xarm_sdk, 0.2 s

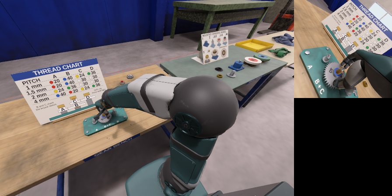R 473 225 934, 4 2 -100, 89 45 5, 50, tips 15 14 124, 21 79 125, 4 79 125. Base. Camera 16 142 1446, 66 -27 -70, -38 -93 0
arm.set_servo_cartesian([473.3, 224.7, 934.3, 177.2, -0.1, 116.5])
arm.set_gripper_position(441)
arm.move_thumb(15.0, 14.1, 123.8)
arm.move_index(21.0, 79.1, 125.1)
arm.move_middle(3.6, 78.7, 125.1)
base.move(0.0, 0.0, 0.0)

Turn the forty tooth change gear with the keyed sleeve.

arm.set_servo_cartesian([486.4, 215.9, 938.0, 173.2, 0.1, 115.0])
arm.move_thumb(15.0, 13.5, 123.9)
arm.move_index(20.9, 79.7, 125.2)
arm.move_middle(3.7, 78.4, 124.7)
base.move(-0.1, 0.0, 0.0)
